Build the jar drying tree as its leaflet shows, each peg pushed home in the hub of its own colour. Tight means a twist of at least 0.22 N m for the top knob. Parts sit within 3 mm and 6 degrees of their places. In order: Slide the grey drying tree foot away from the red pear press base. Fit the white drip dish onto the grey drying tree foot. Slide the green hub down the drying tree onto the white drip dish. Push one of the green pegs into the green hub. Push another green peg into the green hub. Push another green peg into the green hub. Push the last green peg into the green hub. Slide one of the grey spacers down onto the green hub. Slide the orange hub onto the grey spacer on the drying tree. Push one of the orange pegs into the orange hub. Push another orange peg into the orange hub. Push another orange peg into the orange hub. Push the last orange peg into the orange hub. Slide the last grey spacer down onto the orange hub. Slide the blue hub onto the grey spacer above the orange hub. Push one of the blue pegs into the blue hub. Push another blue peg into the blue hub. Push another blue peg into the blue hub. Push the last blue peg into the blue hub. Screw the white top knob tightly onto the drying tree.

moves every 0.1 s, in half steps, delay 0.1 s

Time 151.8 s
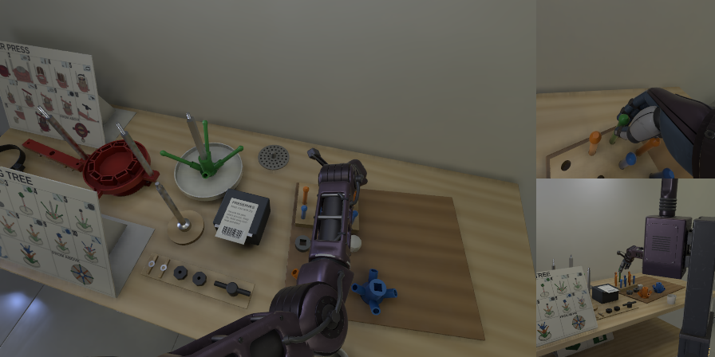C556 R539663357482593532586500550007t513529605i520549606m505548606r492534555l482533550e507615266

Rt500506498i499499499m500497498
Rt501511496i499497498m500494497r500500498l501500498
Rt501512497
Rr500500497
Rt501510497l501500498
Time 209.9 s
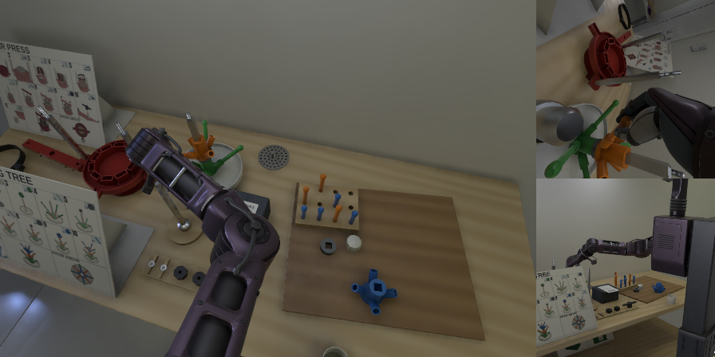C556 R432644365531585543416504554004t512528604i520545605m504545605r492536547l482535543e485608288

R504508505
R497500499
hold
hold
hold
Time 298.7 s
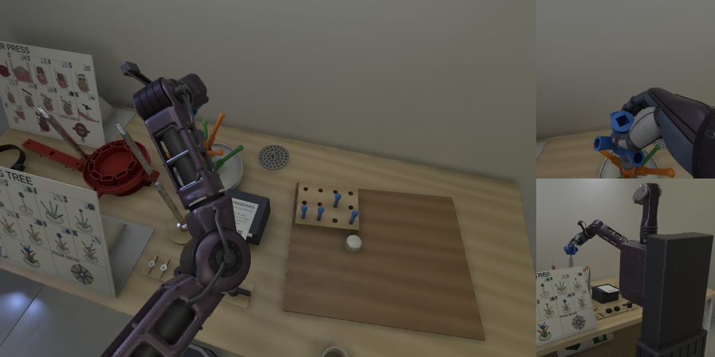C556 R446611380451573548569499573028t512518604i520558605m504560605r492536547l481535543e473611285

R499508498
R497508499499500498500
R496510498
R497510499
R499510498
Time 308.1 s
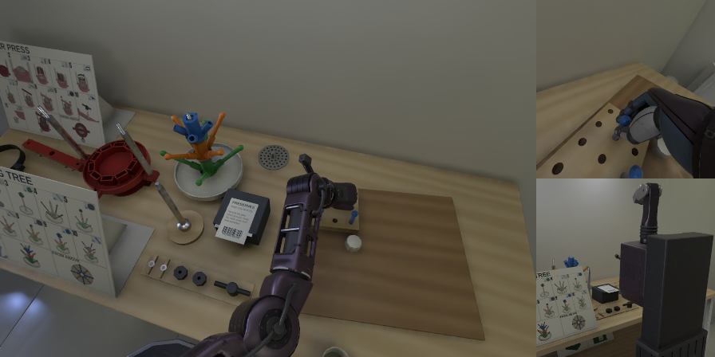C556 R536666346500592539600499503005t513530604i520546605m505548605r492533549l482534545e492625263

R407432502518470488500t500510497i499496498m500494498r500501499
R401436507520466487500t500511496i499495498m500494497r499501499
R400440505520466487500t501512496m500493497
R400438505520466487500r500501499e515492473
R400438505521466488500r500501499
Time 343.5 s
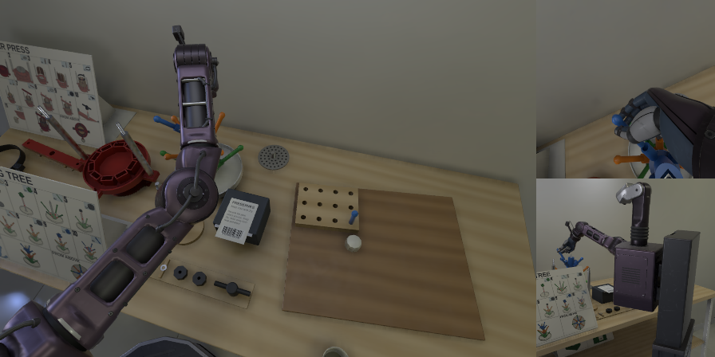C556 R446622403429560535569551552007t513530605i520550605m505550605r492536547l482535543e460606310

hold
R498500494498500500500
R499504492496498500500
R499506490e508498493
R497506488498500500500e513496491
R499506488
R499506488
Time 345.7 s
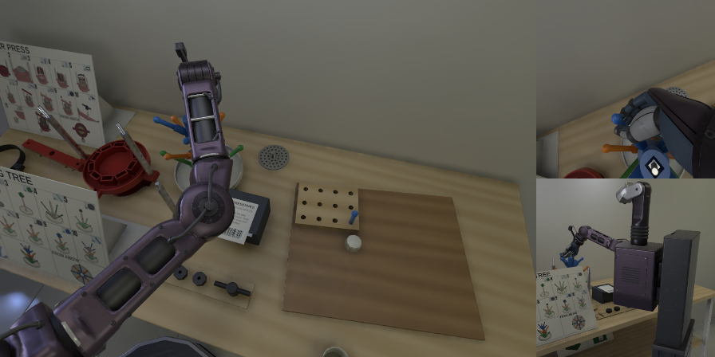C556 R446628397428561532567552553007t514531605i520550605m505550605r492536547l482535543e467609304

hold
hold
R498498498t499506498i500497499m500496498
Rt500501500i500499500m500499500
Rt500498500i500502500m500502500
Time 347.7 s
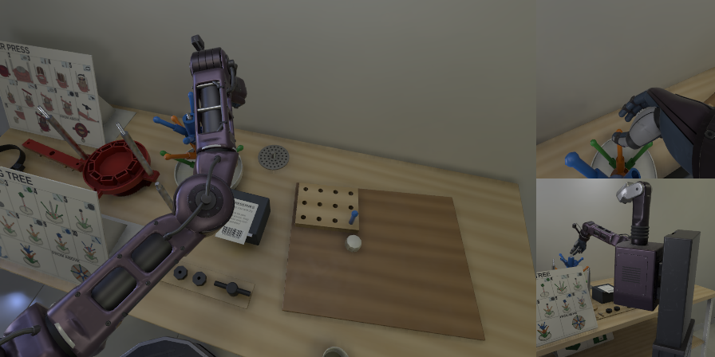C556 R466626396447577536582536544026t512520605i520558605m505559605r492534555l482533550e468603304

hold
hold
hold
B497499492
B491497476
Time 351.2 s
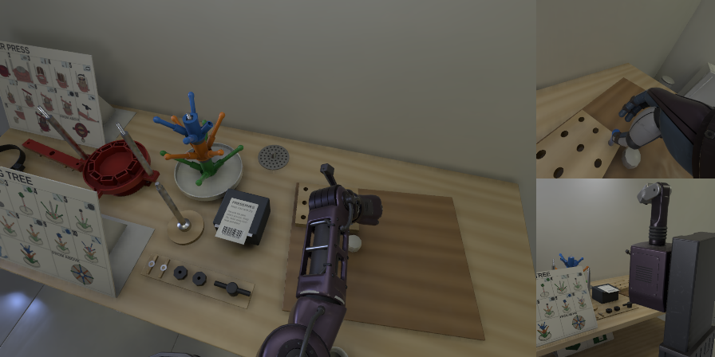C556 R546660333499593538600500501026t512520605i520558605m505559605r492534555l482533550e500613251

hold
R498514501
R498532501
R497544499
R499548498
R497540499
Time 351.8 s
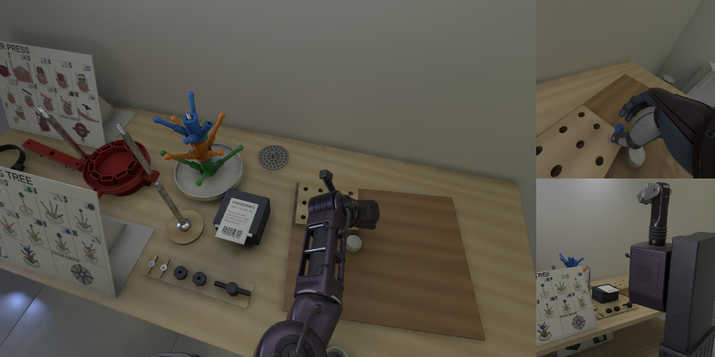C556 R546667333499593538600500501026t512520605i520558605m505559605r492534555l482533550e499615252

R497530499
R497516499
hold
hold
Rt500506500i500495500m500495500
hold
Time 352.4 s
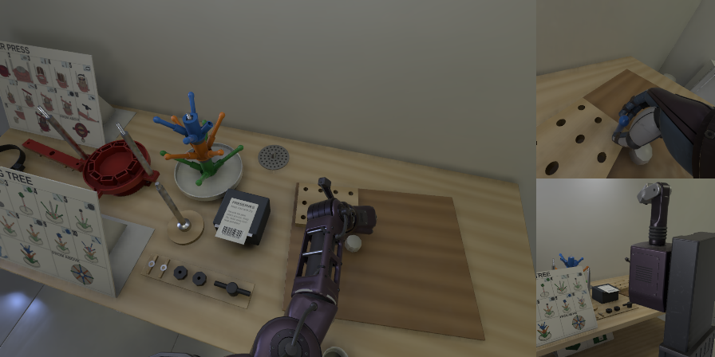C556 R546673333499593538600500501026t512520605i520558605m505559605r492534555l482533550e498618254

Rt500506500i500495500m500495500
Rt500506500i500494500m500495500
Rt500506500i500495500m500495500
Rt500506500i500494500m500495500
Rt500506500i500494500m500495500
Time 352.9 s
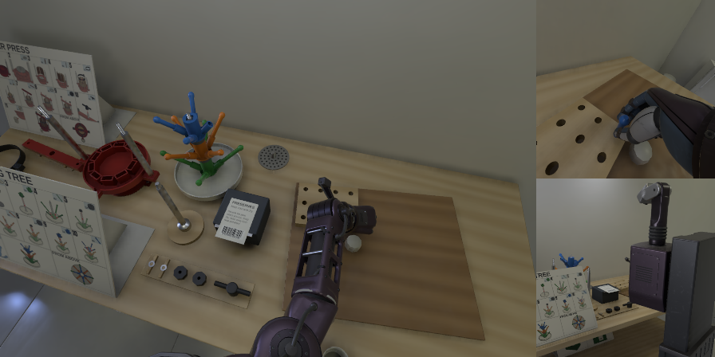C556 R546673333499593538600500501008t512529605i520550606m505551605r492534555l482533550e498618254

Rt500503499i500498500m500499500
Rt501508497i499497498m500498498
Rt501513495i498496497m500496497r500500498l501500498
Rt502515494i498494497m500494497
Rt501513496r500500498
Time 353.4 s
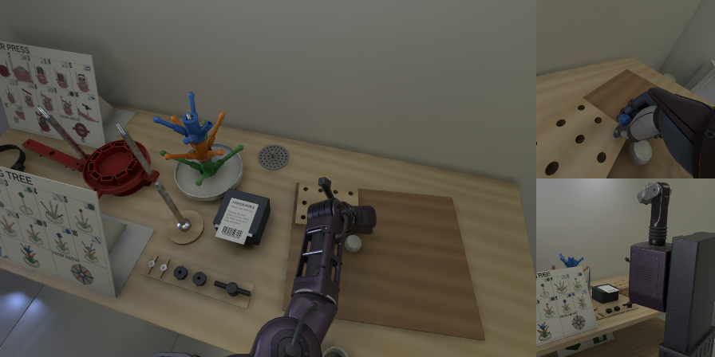C556 R546673333499593538600500501005t513531605i520548605m505550605r492534555l482533549e498618254

Rt501512496r500500498l501500498
Rr500500498
Rr500500498l500500498
hold
R497486499r500500498l500500498
R496464499e507482496
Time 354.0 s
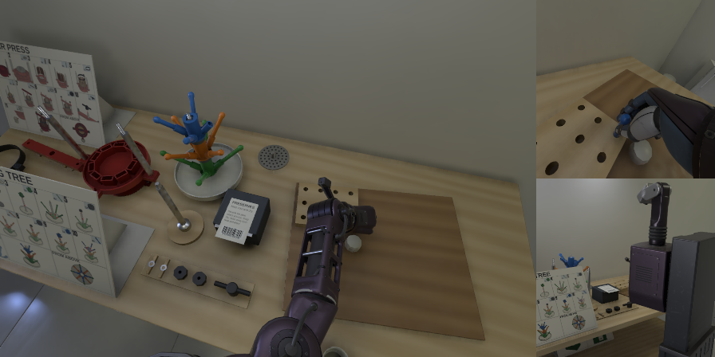C556 R546673333499593538600500501004t513532605i520548605m506550605r492534551l483533546e498618254

R484440508503496501500e511470490
R467428520506492506500r500501498l500501499
R448428533510486511500
R434436542512482515500
R425442547515480518500
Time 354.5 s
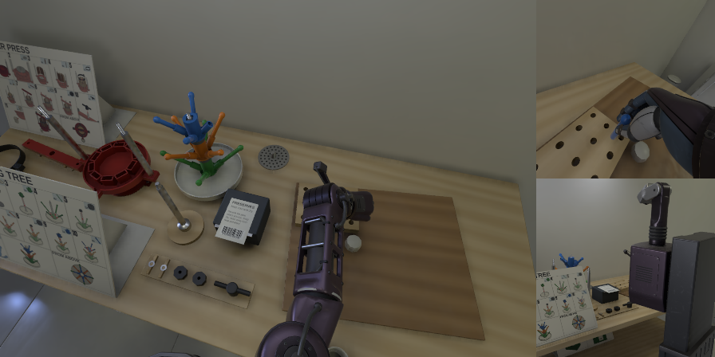C556 R540659337494591541600504506004t512532605i520548605m506550605r492535548l482534544e500612252

R424446549515480518500r499501499l500501499
R424446549515480518500
R423444552515480518500
R422446550515480518500
R424446549517480518500
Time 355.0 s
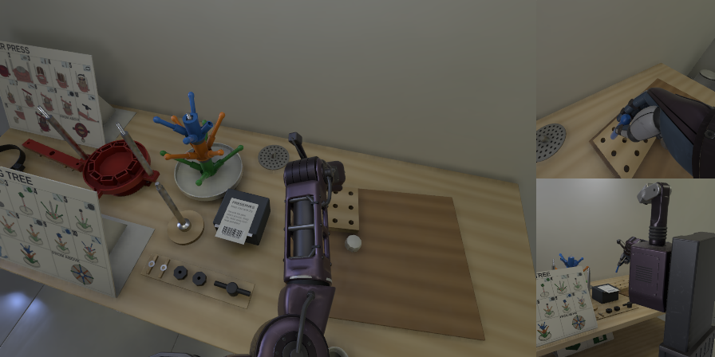C556 R520645350472583549595517525004t512532605i520548605m506550605r491536547l482535543e499610255

R422446550517480519500
R422446550515480520500e482492534
R424446549515480518500e479490539
R425446551515480518500e476488540
R424448549517480518500
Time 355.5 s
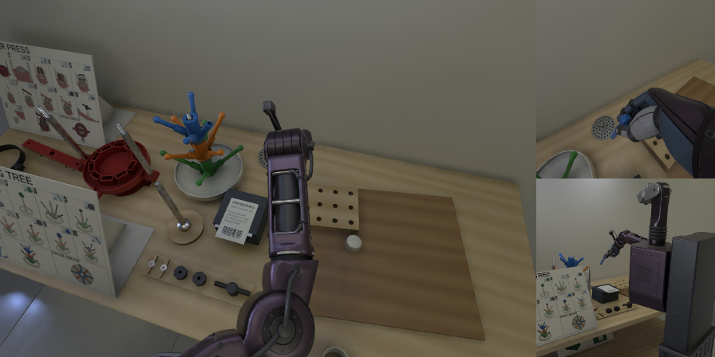C556 R500631363451570552586528544004t513532605i520548605m506550605r491536547l482535543e494609263

R426450549516480516500
R436456541513484514500
R451464530508488512500
R470478517506492506500
hold
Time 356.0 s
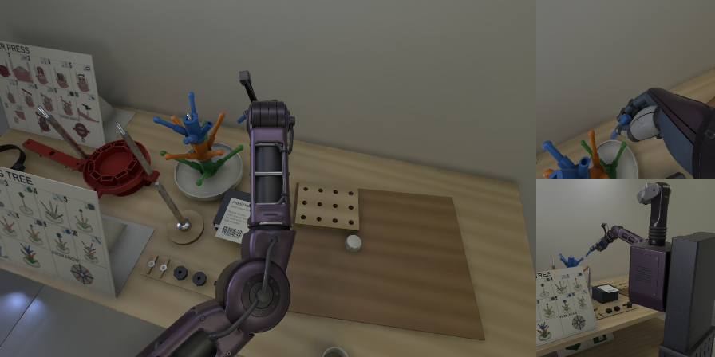C556 R483619375434556551574533559004t512532605i520548605m506550605r491536547l482535543e487607273

hold
hold
R497498499
hold
B498496504
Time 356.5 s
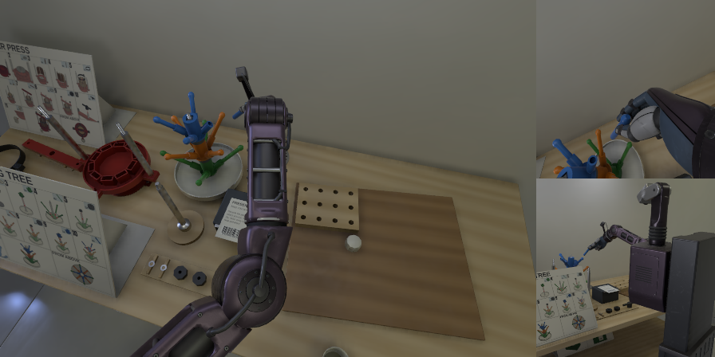C556 R482618376433554550572533561004t512532605i520548605m506550605r491536547l482535543e487606274

Ri499495499m499493497 B495488511
B491479519
B488470526
B485462534
B483456540
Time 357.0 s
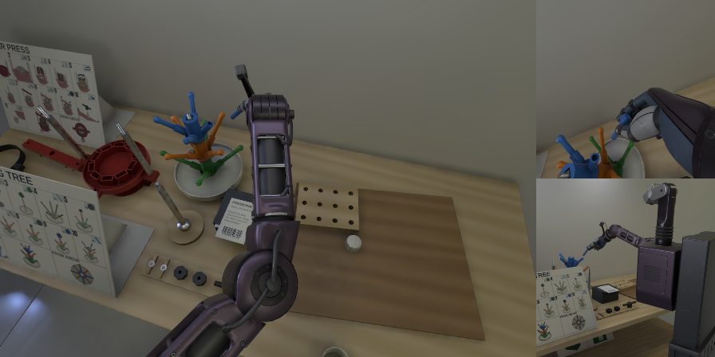C556 R481618377430554546568533565004t513532605i520548606m505550605r491536547l482535543e491607275

B481449546
B479445549
B478441553
B477439555
B477437556
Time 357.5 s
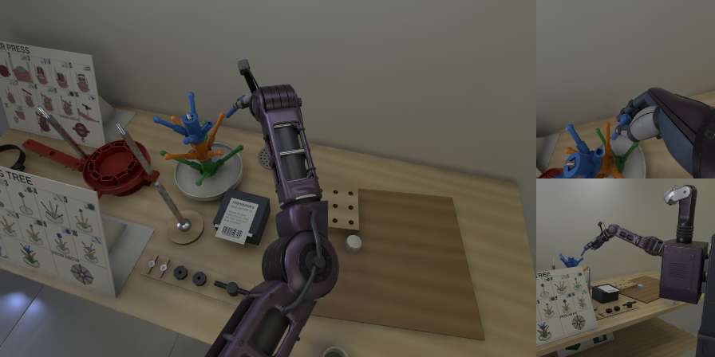C556 R478618380423554533555533577004t513532605i520548606m505550605r491536547l482535543e505606281

B477438555
B478441553
B479443551
B481448546
B482454542
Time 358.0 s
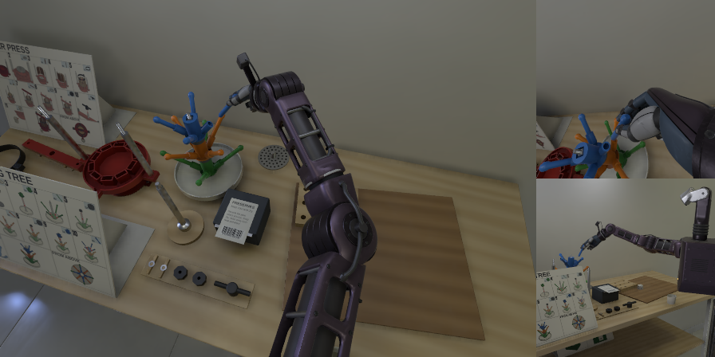C556 R474618382418554517539533586004t513532605i520548606m505550605r491536547l482535543e520606291

B484460537
B487468529
B490476522
Rt500511496i499494498 B494485514
B497493506
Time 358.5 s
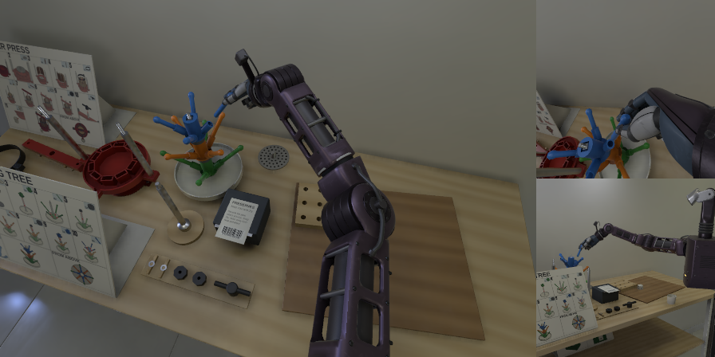C556 R471618383416554508529533590004t512532605i520548606m505550605r491536547l482535543e528606299

hold
hold
hold
hold
R499508494503504505500
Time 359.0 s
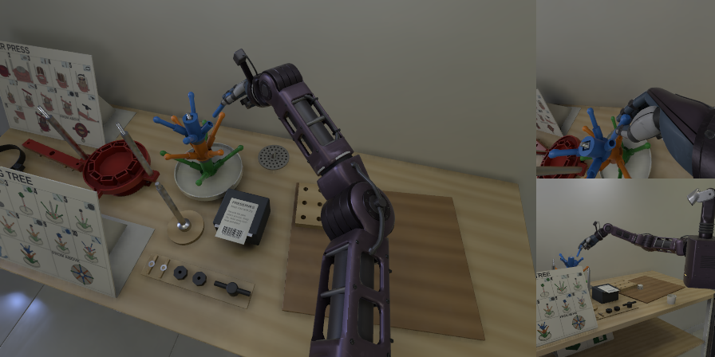C556 R470618383416554507529533590004t512532605i520548606m505550605r491536547l482535543e528606300

R494518488504508507500
R493522484506510510500
R493518486504510509500
R496510491
hold
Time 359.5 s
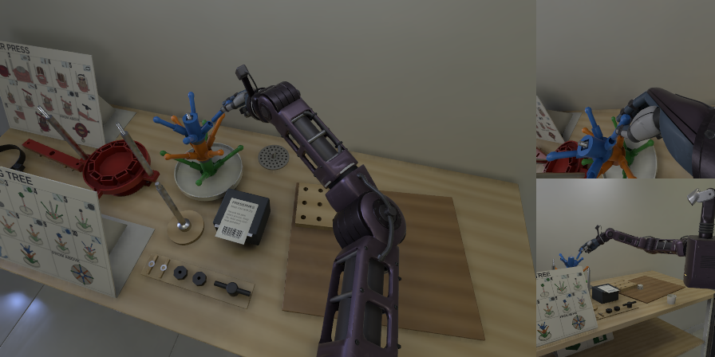C556 R470622382414548515533532589004t512532605i520548606m505550605r491536547l482535543e533611298

hold
hold
R499498496
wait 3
R499500498
R495504497
R491506496501498502500
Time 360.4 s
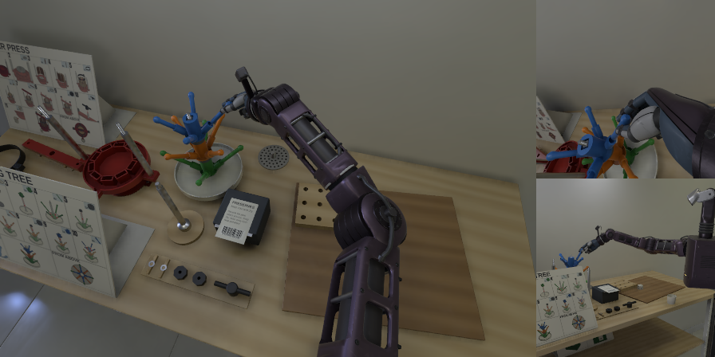C556 R469623381414548515533532589004t512532605i520548606m505550605r491536547l482535543e533612297

R491506496
R491506496
R491506496
R491508496
R490508498
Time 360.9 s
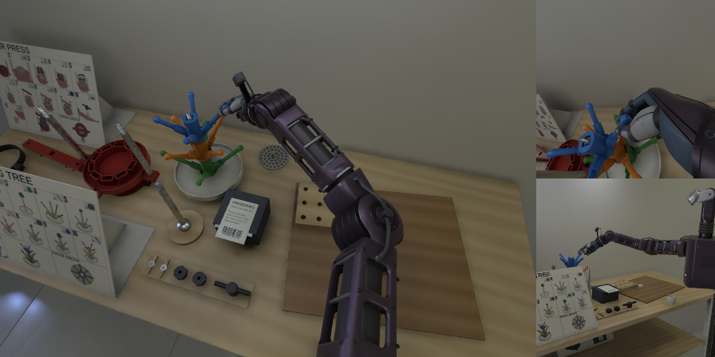C556 R467625381413547514532532589004t512532605i520548606m505550605r491536547l482535543e533613297

R490506498
R490506498
R491506496500498500500
R491506496
R490506498
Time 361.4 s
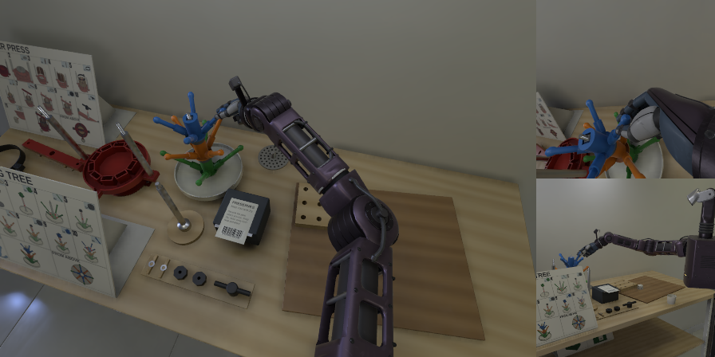C556 R465627381413547514531532590004t512532605i520548606m505550605r491536547l482535543e531614298

R490506498
R491506496
R491506496
R491508496
R499498498
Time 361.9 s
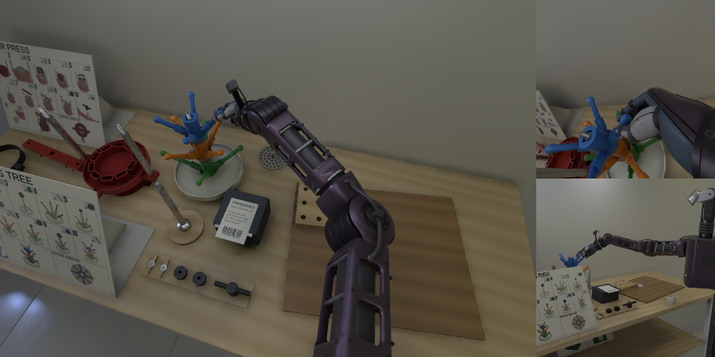C556 R463628381413547514531532590004t512532605i520547605m505549605r491536547l482535543e530615298

hold
hold
hold
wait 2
R498500500
R499500504t501509497i499496498m500495498
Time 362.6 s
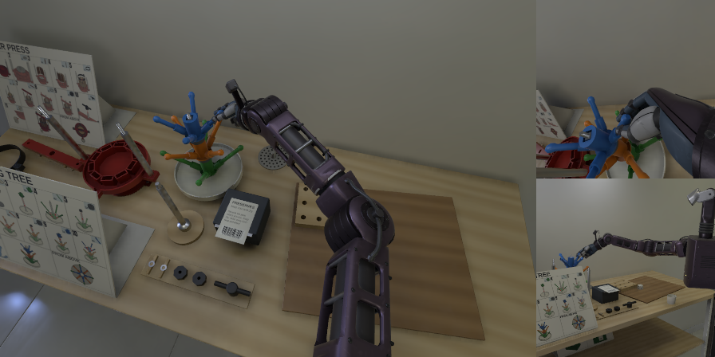C556 R463628381413547513531532590004t512532605i520547605m505549605r491536547l482535543e530615298

Rt500503499i500499499m500498499
Rt500499500i500501500m500501500
Rt500497500i500503500m500504500
Rt500495500i500505500m500506500
Rt500493500i500507500m500507500r500500501l500499501
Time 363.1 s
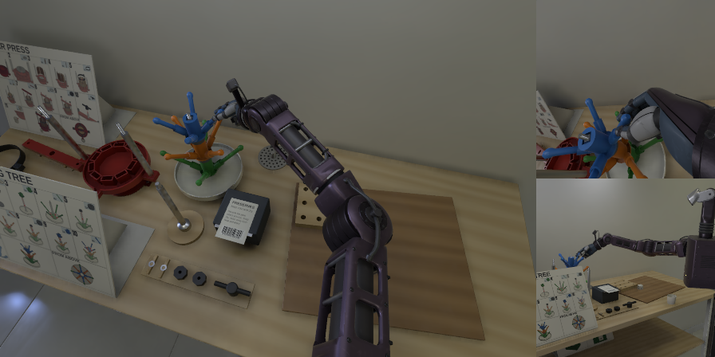C556 R463629382413547513531532590007t512530605i520549605m505551605r491536547l482535543e529615298

Rt500495500i500505500m500503500r500498505l500498505
Ri500502500m501500500r500499504l500499504
R501494496t501494500i500505500m501503500
R515480497i500505500m500504500r500500502l501500501
R532462495500498498500i500505500l500500501
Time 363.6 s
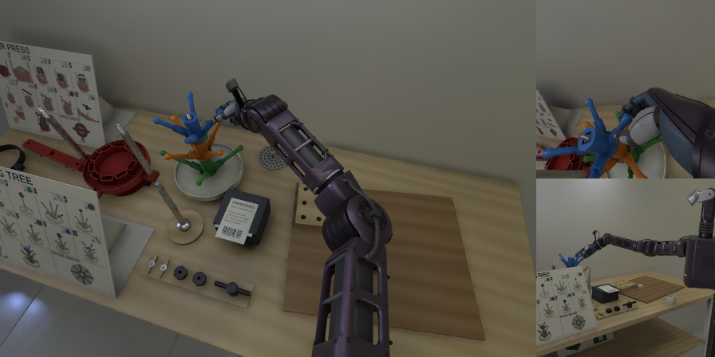C556 R463628382413547513531532590020t512523605i520556605m505556605r491534551l482533547e529614298

R539450480506488493500t500486500i500513500m500513500
R535446465511480490500t500488500i500512500r500500502l500500501
R525450454513474487500l501500501
R513462452514472485500m500504500r500500502l501500501
R506474458511476486500l500500501
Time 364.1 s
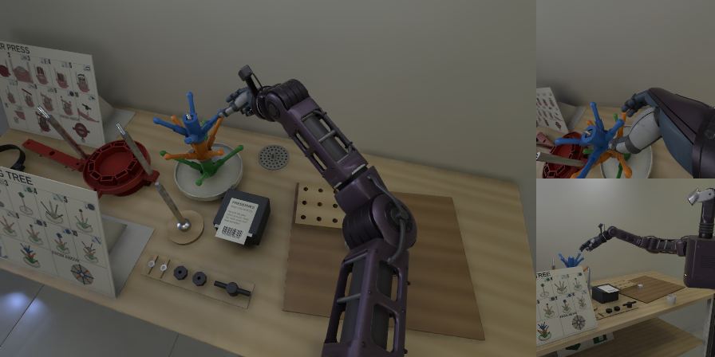C556 R471618376415552506522525594049t513509605i520570605m505570605r491534554l482533548e538610296

R503482470508482492500l500500501
R500490484
R499494494502496499500
R499498498
R499498498500500500500
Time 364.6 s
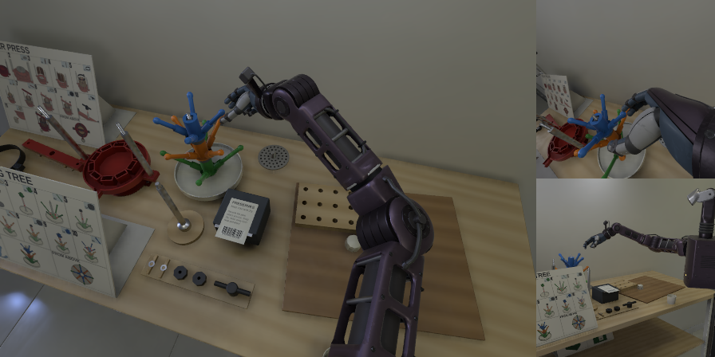C556 R473614370419558499511517598052t513507605i520571605m505572605r491534555l482533550e542609294

hold
Rt500499500i500501500m500499500
Rt500496500i498506501m499491498
Rt500490500i496512500m499472483
Rt500485499i495515499m500467467
Rt500486499i494511498m501476463
Ri496506498m501491474
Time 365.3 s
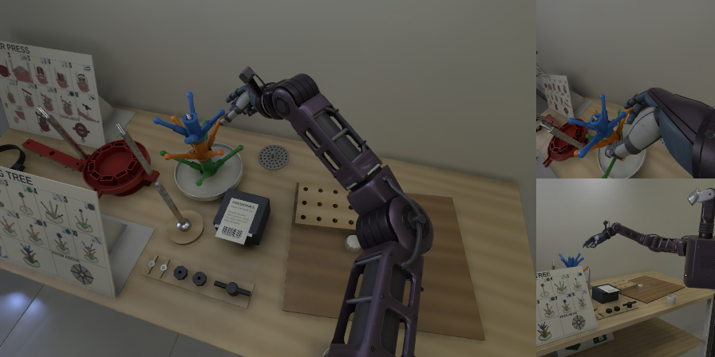C556 R473614370419558499511517598053t513498605i517583606m504546589r491534555l482533550e542609294

Rm500499489
Rm500500496
Rm500500498
hold
hold
B499499500
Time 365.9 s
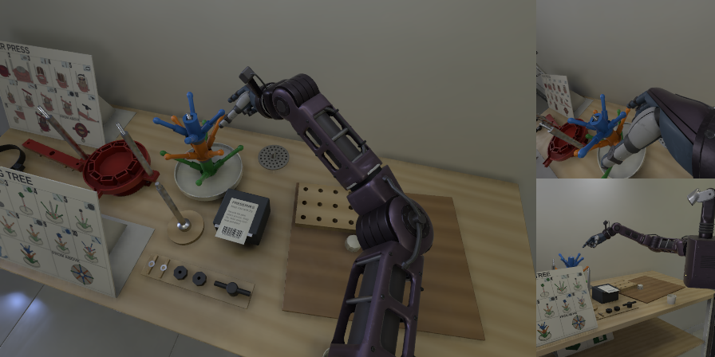C556 R473614370419558499511517598059t513490603i513586605m505537563r491534555l482533550e542609294

B493496500
B482489500
B469482500
B459476500
B452472500
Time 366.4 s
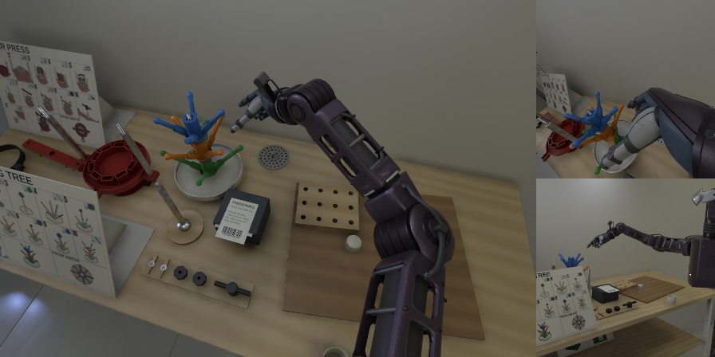C556 R481614365419558499511517598059t513490603i513586605m505537562r491534555l482533550e549609290

B447469500
B446469500
B449470500
B456473500
B464478500
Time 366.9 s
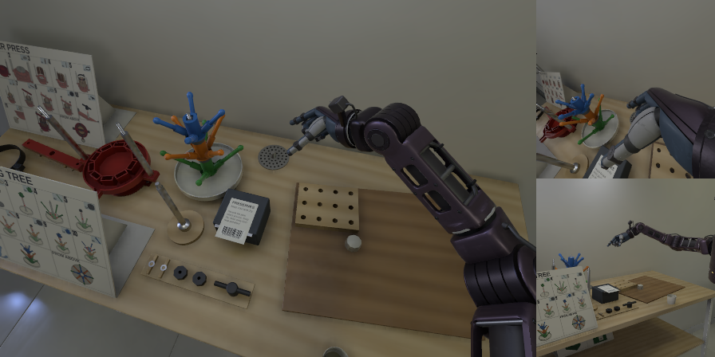C556 R512613347418558499511517598059t513490603i513586605m505537562r491534555l482533550e580609272

B474485500
B486492500
hold
hold
hold
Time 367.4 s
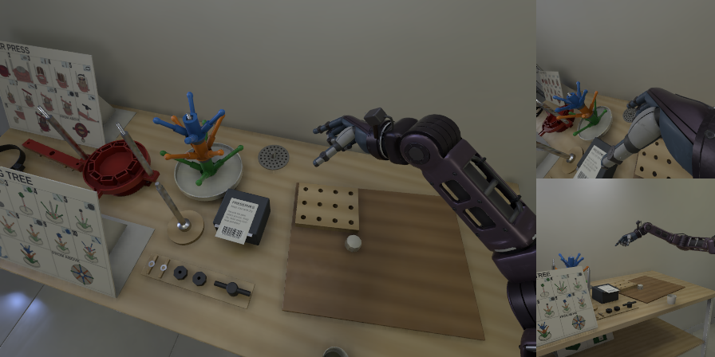C556 R518613343418558499511517598059t513490603i513586605m505537562r491534555l482533550e587609268

hold
hold
R501498496
hold
hold
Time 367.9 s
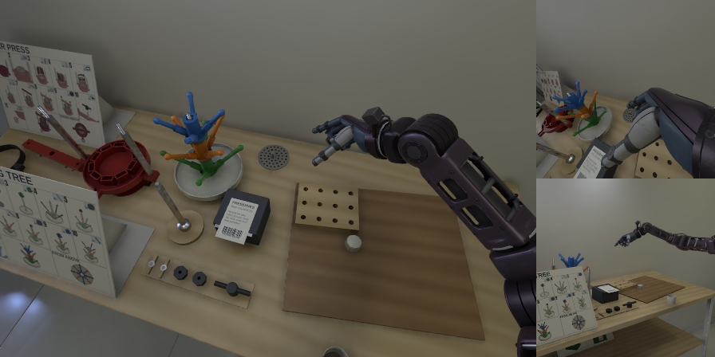C556 R518614343419558499511517598059t513490603i513586605m505537562r491534555l482533550e587609268

hold
hold
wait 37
R504508493505492497500t500516501i500488500
R509520490508484492500
R514532485513476487500t500514501i500489500
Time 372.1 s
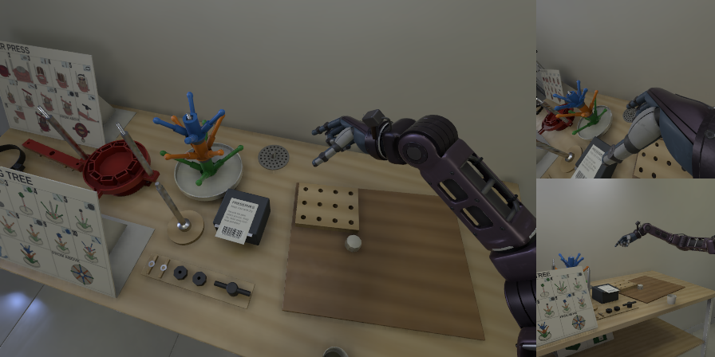C556 R519615343419559497508515599048t513497605i513580606m505537562r491534555l482533550e588609268

R517540481516472483500t500502500i500499500
R519544480516468483500t500509500i500492500m500500498r500500499l501500499
R521544480516466483500t500504500i500496500m500499500r500499500l501500500
R519544480516468483500t500508500i500492500m500500499r500500499l500500499
R519546480517468481500t500498500i500503500m500500501r500500501l500500501
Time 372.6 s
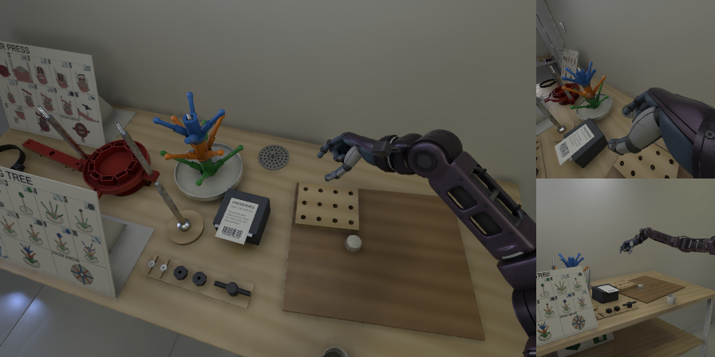C556 R524626338431571487483502599030t513510605i513569605m505536562r491534555l482533549e591612265

R519546480517466481500i500503500
R519544480517466481500
R518544477519468482500
R518544477519468482500
R518546477516466483500
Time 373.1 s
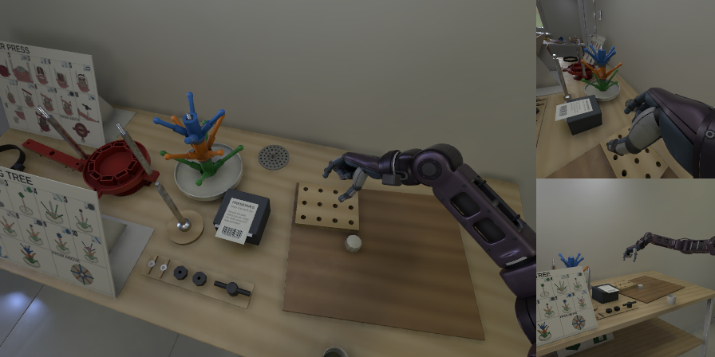C556 R530639333448583481455492589034t513508605i513571605m505537562r491534556l482533550e593616263

R517544479516468483500
R517544479517468481500
R518544477517468481500
R518546477517466481500
R520548478517466481500
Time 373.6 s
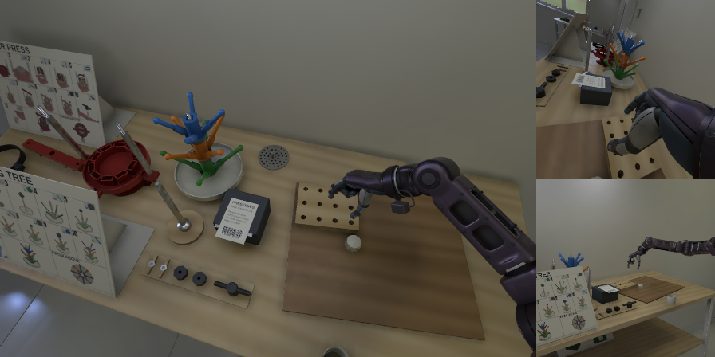C556 R535651328467593482430489571034t513508605i513571605m505537562r491534556l482533550e595618261

R518546477516468483500
R518546477516468483500
R518546475517468481500
R520544478517468481500
R520544478517468481500
